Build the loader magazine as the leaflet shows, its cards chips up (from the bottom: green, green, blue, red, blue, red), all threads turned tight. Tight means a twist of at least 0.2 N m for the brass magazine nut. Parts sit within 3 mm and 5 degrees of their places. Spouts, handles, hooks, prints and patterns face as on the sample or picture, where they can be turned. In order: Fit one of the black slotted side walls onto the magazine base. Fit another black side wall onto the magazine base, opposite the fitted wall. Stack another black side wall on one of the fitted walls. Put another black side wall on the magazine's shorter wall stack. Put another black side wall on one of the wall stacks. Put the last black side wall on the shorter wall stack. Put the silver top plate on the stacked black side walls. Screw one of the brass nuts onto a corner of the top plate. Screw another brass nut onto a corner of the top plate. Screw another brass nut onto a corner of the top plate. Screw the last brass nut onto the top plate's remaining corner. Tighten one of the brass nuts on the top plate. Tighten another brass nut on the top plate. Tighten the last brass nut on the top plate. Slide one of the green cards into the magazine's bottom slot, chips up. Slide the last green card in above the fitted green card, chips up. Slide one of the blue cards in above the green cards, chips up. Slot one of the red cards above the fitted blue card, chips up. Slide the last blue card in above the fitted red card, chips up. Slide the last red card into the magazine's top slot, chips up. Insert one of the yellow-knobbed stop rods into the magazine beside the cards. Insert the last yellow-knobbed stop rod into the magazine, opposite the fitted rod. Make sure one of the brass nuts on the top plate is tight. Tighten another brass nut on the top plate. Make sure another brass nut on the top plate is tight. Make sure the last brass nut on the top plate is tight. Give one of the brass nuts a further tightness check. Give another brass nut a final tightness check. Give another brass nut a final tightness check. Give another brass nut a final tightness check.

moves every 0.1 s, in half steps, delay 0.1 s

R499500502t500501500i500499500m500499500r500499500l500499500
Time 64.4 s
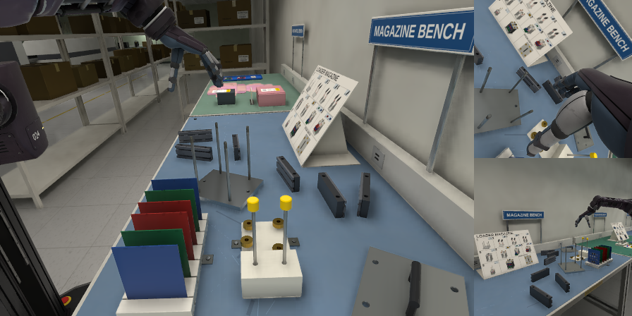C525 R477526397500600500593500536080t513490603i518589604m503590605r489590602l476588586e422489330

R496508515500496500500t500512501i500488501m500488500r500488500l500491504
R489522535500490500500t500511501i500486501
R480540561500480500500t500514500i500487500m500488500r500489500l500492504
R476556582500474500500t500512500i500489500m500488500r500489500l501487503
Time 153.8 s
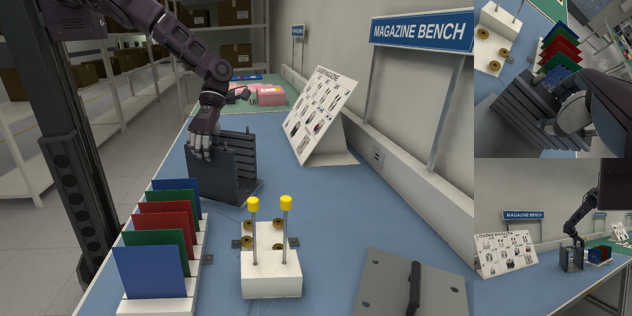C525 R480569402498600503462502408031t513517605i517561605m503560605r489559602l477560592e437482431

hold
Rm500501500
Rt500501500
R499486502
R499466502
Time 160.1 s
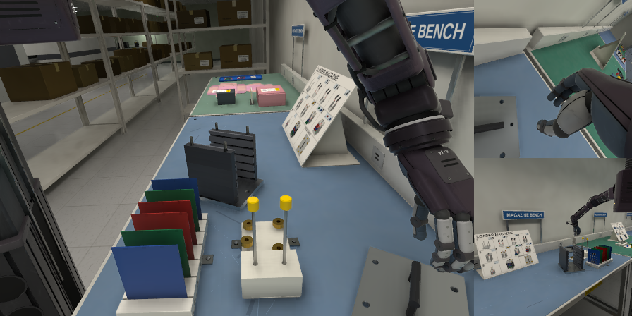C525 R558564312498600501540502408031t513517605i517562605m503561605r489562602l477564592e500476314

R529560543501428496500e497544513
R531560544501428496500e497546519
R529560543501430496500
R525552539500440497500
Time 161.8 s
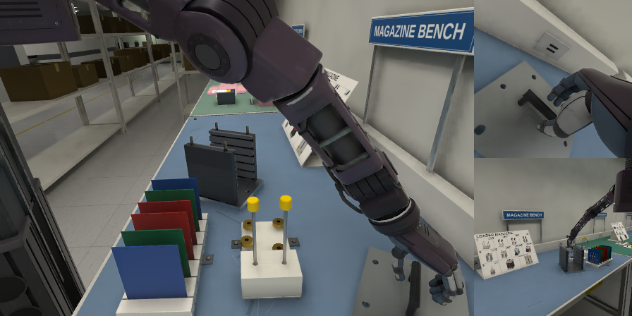C525 R566595325500600500589500455031t513517605i517562605m503561605r489562602l477564592e496504333

hold
hold
Rt500505500i500495500m500495500r500494500l500496500
hold
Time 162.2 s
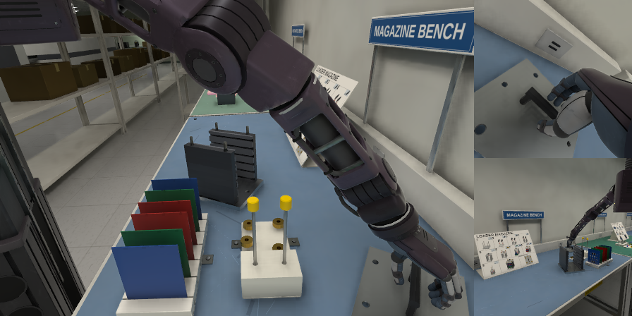C525 R566595324500600500589500455029t513518605i517561605m503560605r489561603l477563592e496504334

Rt500505500i500495500m500495500r500494500l500496500
Rt500505500i500494500m500495500r500494500l500495500
Rt500504500i500495500m500495500r500494500l500495500
Rt500504500i500494500m500495500r500494500l500495500
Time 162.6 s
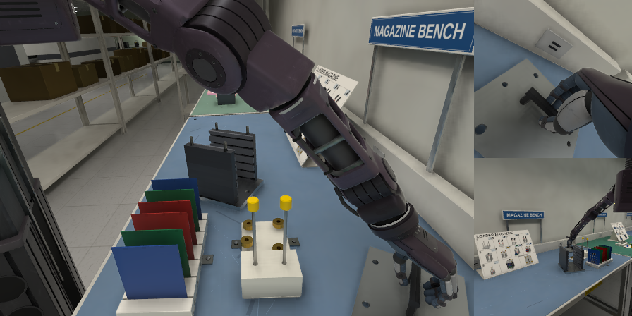C525 R566595324500600500589500455016t513525605i517554606m503553605r489553603l477557592e496504334

Rt500505500i500494500m500495500r500494500l500494500
Rt500505500i500494500m500495500r500494500l500494500
Rt499500500i500494500m500495500r500494499l500494500
Ri500495500m500495500r500495499l500494500
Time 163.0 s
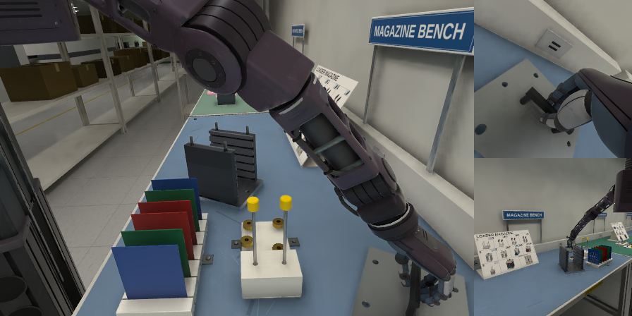C525 R566595324500600500589500455008t513527605i518548606m503547605r489546603l476550592e496504334

Ri500499499m500494500r501499499l500494500
Rt500508498i500496498m500499499r501499500l501494500
Rt501515496i500494498
Rt502519494i499492497m500499498r500498499
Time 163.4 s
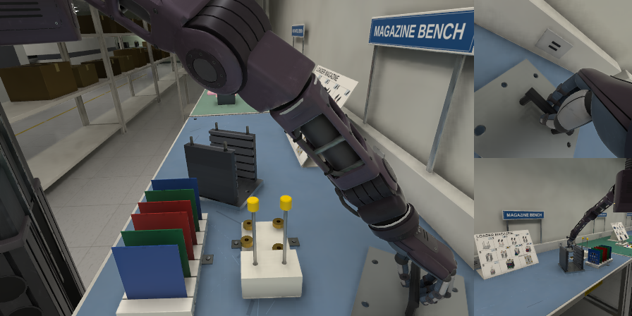C525 R566595324500600500589500455005t513527605i518546606m503545605r490545603l477543592e496504334

Ri499491497m501497498r500497499l500499499
hold
hold
Rr501497499
Rl501499500
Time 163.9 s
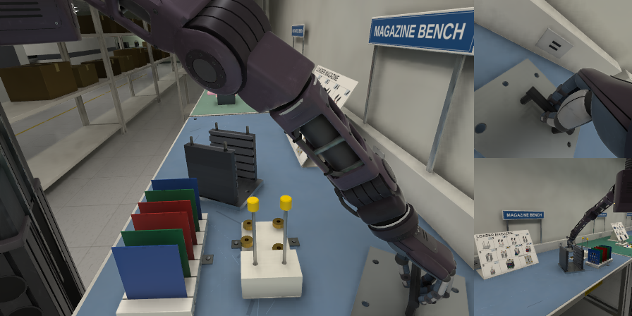C525 R566595324500600500590500455004t513529605i517546606m504545605r490545603l477542592e496504334

hold
hold
hold
R496494502
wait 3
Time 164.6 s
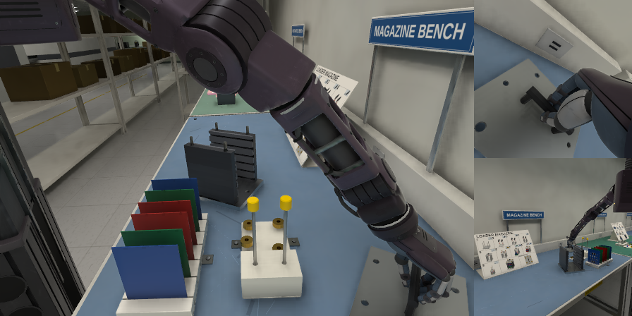C525 R566595325500600500589500455004t513529605i517546606m504545605r490545603l477542592e496504333

R497476500
R496454502500502500500
R491422508500506500500e519414427
R479398519500512500500
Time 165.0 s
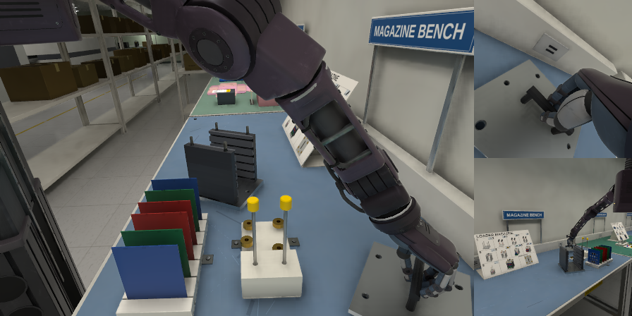C525 R566589325500600500589500454004t514529605i517547606m504545605r490544603l477542592e499496327

R466382537501520498500
R453382549501528498500
R447388560500534500500
R444390563500538500500
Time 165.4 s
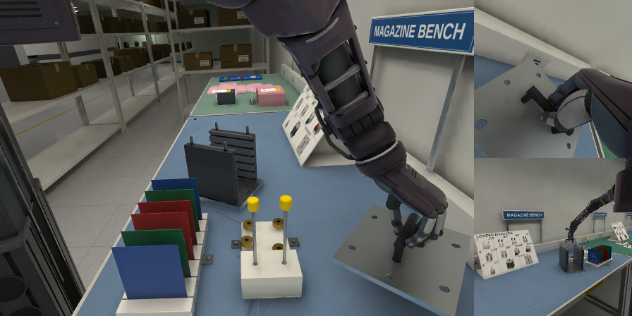C525 R559568333501600500580499440004t514529605i517547606m504545605r490544603l477542592e499480314

R442396566500540503500e508452496
R438404568500540503500e515450513
R431416578500540503500e527440539
R425430586502542501500
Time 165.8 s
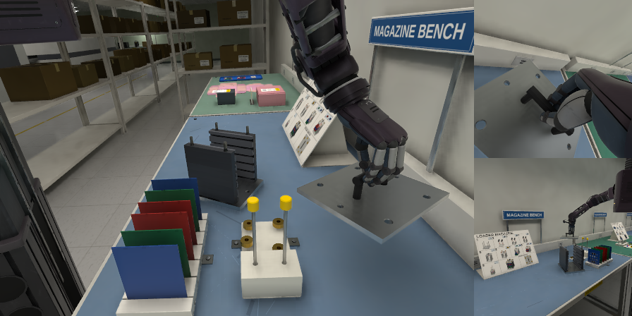C525 R548551345501600500562499422004t514529605i517547606m504545605r490544603l477542592e502470316

R419446593502542501500
R416462594499542502500e537414623
R412478596497542503500e528436634
R410488597499542502500e517454635
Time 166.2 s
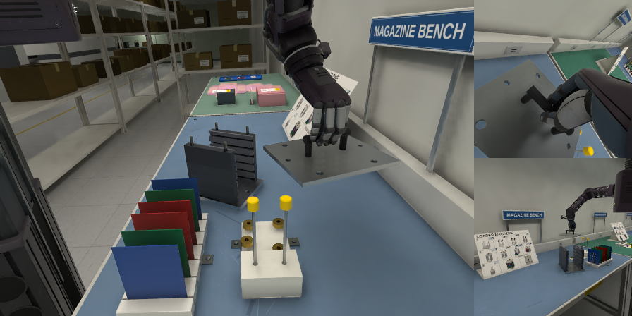C525 R533544362502600500539500408004t514529605i517547606m504545605r490544603l477542592e509455336

R410494597499540502500e506468636
R410496597500540500500e496474632
R411496600500540503500e489486622
R409496601502540501500e481492615
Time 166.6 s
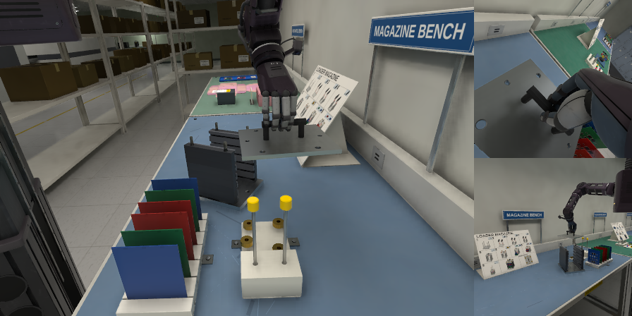C525 R517543380502600500514499401004t514529605i517547606m504545605r490544603l477542592e508450360

R409496601502538501500e479504603
R409496601502538501500t500515495i500489496m499498500r500497498e477514593
R411496600502540501500e476522582
R412496598502540501500
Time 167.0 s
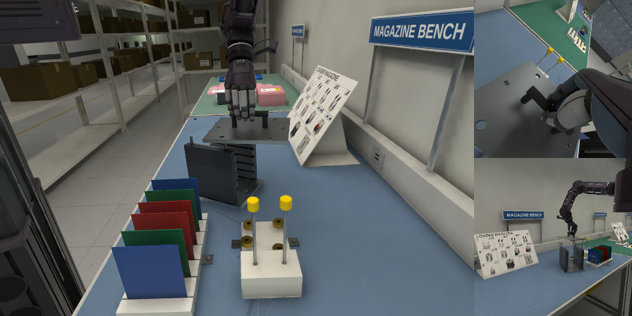C525 R501543399502600500489500401004t514529605i519546606m503545605r490544602l477542592e504452378

R413496594502538501500
R421498585502532501500
R444510560500522500500t500516494i498491496r500498499
R466520537500514500500
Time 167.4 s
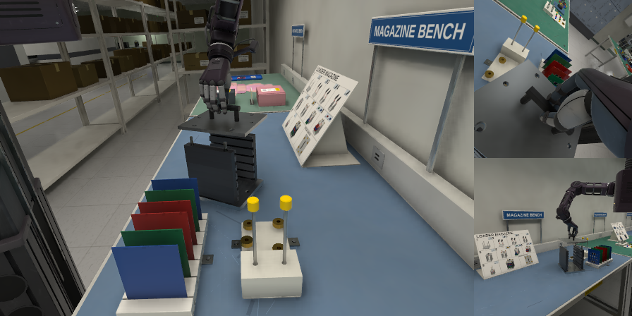C525 R487544414502600499469500405004t514528605i519546606m503545605r489544602l477542592e499457389

R486516514
hold
hold
hold
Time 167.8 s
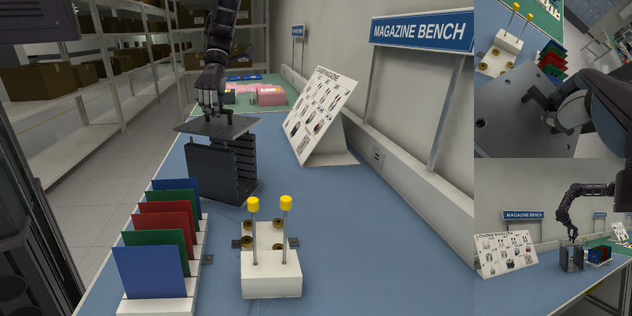C525 R486547416502600499466500406003t514529604i518547606m503545606r489544602l477542592e498459391

hold
hold
Rt499514495i499489496m501498498
R497500500
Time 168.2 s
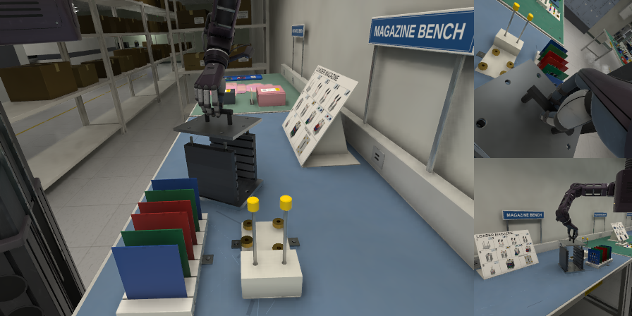C525 R486546416502600499466500406003t514529604i517547606m503545605r489544602l477542592e498459391

hold
hold
hold
R497496500
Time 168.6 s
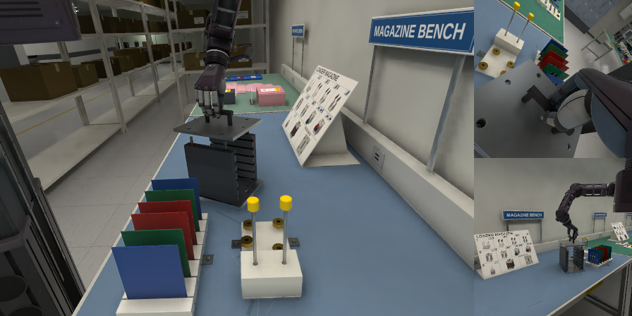C525 R486547416502600499466500406004t513529604i517547606m504545605r489544602l477542592e498460391

R497500500501498498500
R498504499
R497508497501496498500
R498508499501496498500
R498510499501496498500
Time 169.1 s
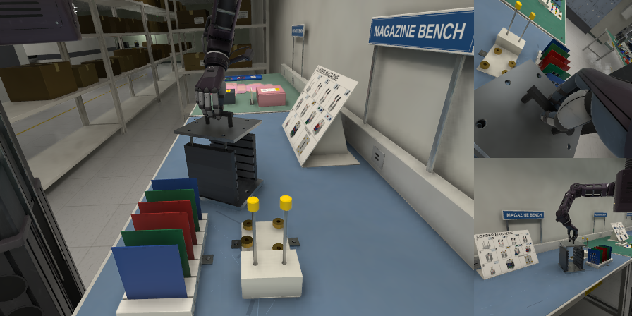C525 R486549416503600500468501405004t513529604i517547606m504545605r489544602l477542592e498461391

R497508500501498498500
R497508500
R497508500
hold
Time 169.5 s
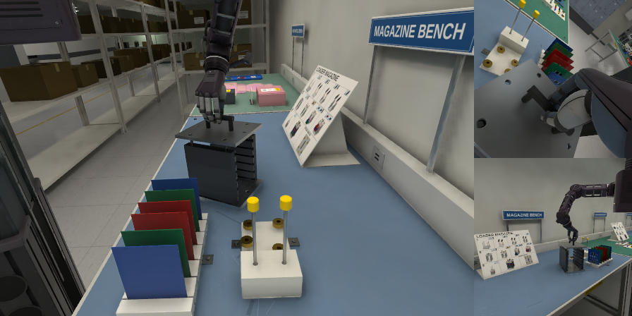C525 R486551416503600501469502405004t513529604i517547606m504545605r489544602l477542592e498462392

hold
hold
R497504500
R497512500
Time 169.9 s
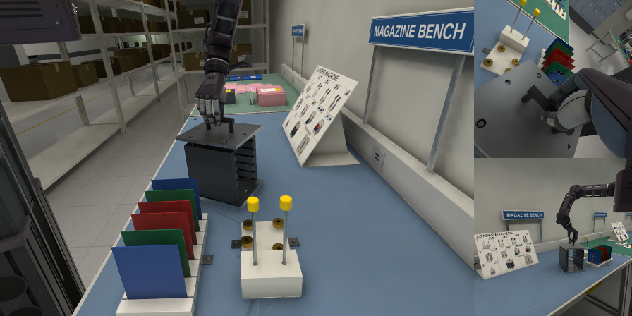C525 R486552416503600501469502405004t513529604i517547606m504545605r489544602l477542592e498463392

R497518500
R497514500
R497508500t498514495l499500500
hold
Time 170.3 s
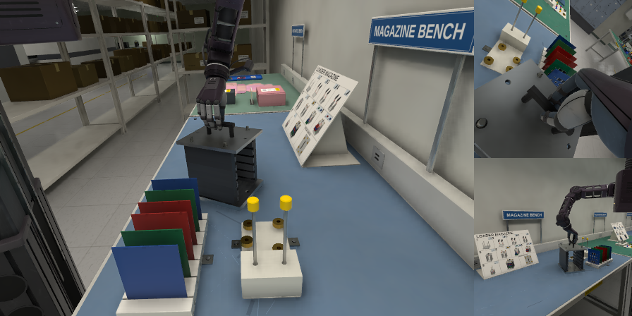C525 R486556416503600501469502405004t513529604i517547606m504545605r489544602l477542592e498466393

hold
R497500500t499511497i500492497m500498500
Rt500504499i500497499m500499500r500499500
Rt500499500i500501500m500501500r500501500l500501500
Rt500497500i500504500m500504500r500504500l500503500
Rt500495500i500505500m500506500r500505500l500504500
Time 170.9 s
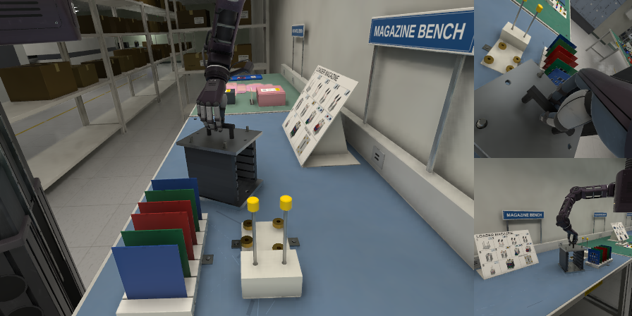C525 R486556416503600501469502405006t513528605i517548606m504546605r489545602l476543592e498466393

Rt500491499i500511499m500510500r500512500l500516500
Rt500495500i500508500r500508500l500514500
Rr500507500
Ri500501500m500502500l501504500
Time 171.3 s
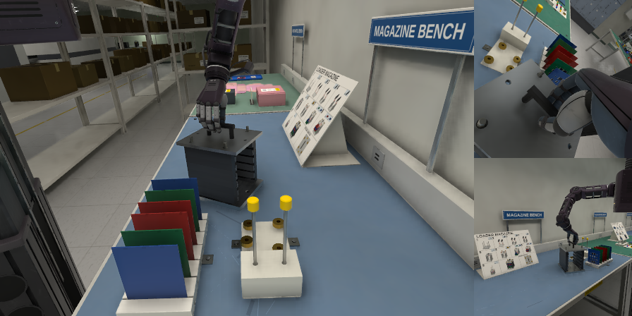C525 R486556416503600501469502405023t513521604i517557606m504556605r489555602l476557592e498466393

Rt500501500i500499500
Rl500501500
hold
R497496500
R497478500
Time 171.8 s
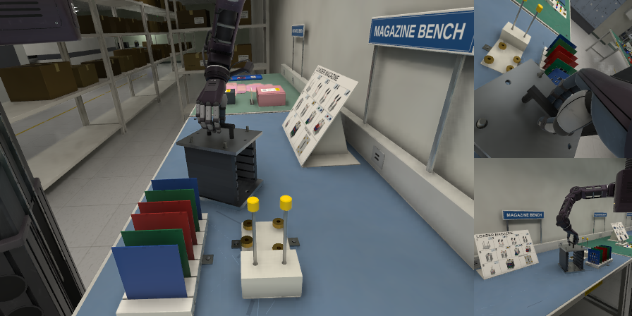C525 R486556416503600501469502405022t513521605i517557606m504557605r489557602l477559592e498466393

R497460500
R497448500
R496452499
R497468500
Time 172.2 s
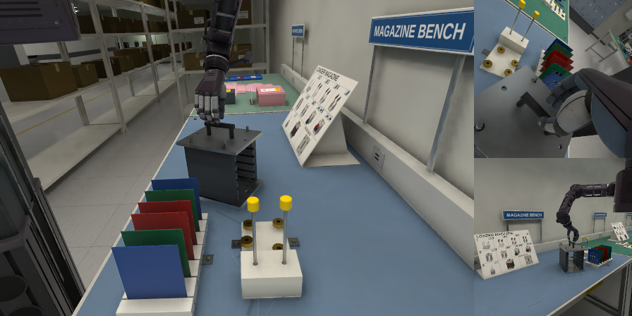C525 R486548416503600501469502405022t513521605i517557606m504557605r489557602l477559592e499460391

R497486500
hold
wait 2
Rt499497501i501505501m500502501r501499500
R497498500t499487502i501515502m500510502r501490494l501495499
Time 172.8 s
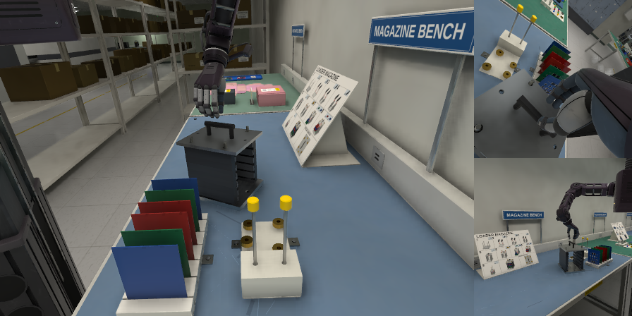C525 R486546416503600501469502405022t513521605i517557606m504557605r489557602l477559592e499459391

Rt500476501i502523501m501522502r502480480l504481490
Rt500473498i502526498m501527500r502478464l506473474
Rt500481497m501522498r503488462l504481463
Rt500490497l502493470
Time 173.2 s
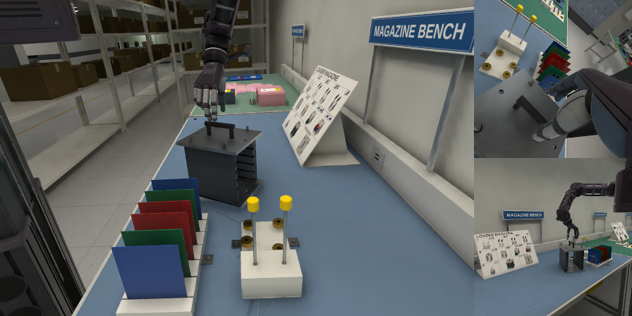C525 R486546416503600501469502405074t513496605i520584606m504581607r492534573l482534573e499458391

hold
Ri500503499r500500497l500501495
hold
hold
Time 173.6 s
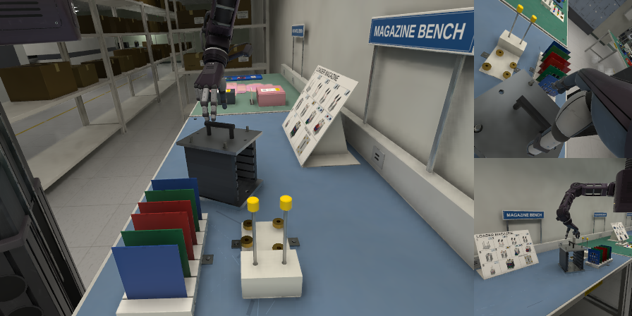C525 R486546416503600501469502405080t512490603i520588605m505589605r492533556l482533551e499458391

hold
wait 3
R497490500e497484503
R497472500e497466503
R497454500e499452502
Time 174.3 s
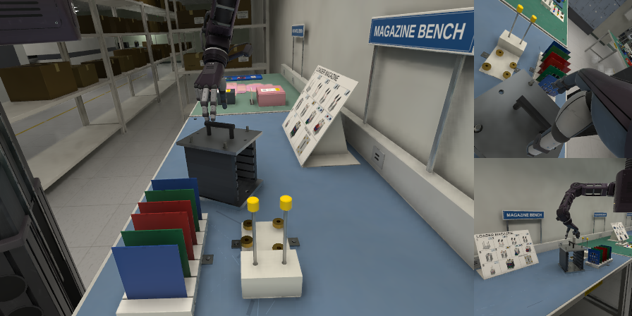C525 R486545416503600501469502405080t512489603i520589604m505589605r492533556l482533550e498456391

R496446502e500448500
R497446500e500448500
R497456500e499454502
R497472500e499470502
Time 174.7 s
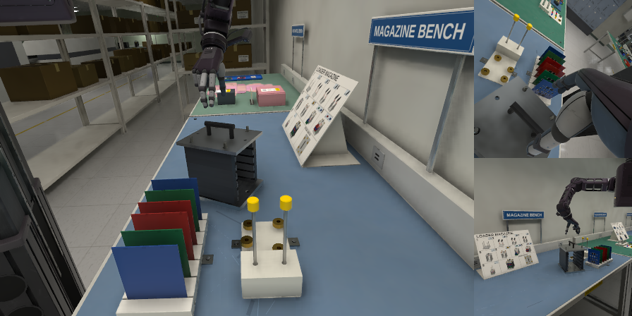C525 R486535416503600501469502405080t512489603i520589604m505589605r492533556l482533550e498446391

hold
hold
hold
B503504501
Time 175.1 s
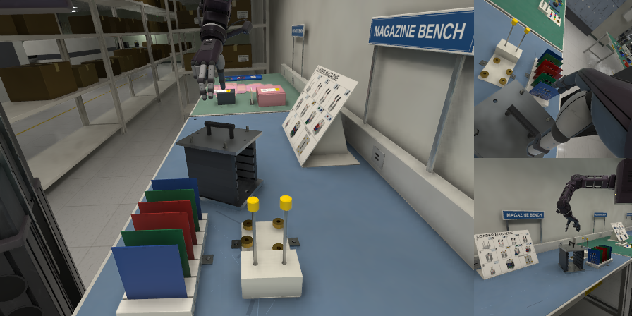C525 R486533416503600501469502405080t512489603i520589604m505589605r492533556l482533550e498445391

B510513504
B518522506
B520524507
B514516505
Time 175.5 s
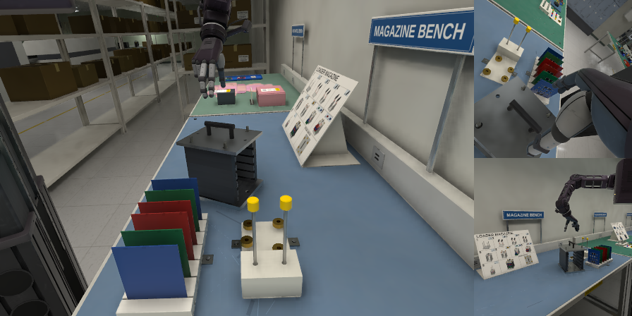C525 R486532423503600501470502405080t512489603i520589604m505589605r492533556l482533550e499445402

hold
hold
hold
hold
